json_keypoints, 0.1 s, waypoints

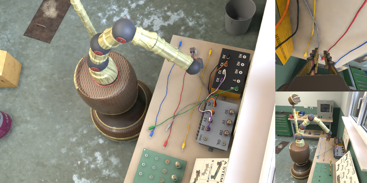R 588 59 52, 4 51 -86, -98 -15 -13, 19. Camera 609 -799 1788, -19 35 -92, 98 9 -17
{"arm": {"points": [584.2, -2.5, 154.8, 607.5, 62.0, 54.4, 569.4, 56.1, 49.3]}}

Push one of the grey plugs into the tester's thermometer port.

{"arm": {"points": [614.9, 48.5, 155.7, 620.3, 111.4, 51.8, 582.5, 102.0, 51.5]}}
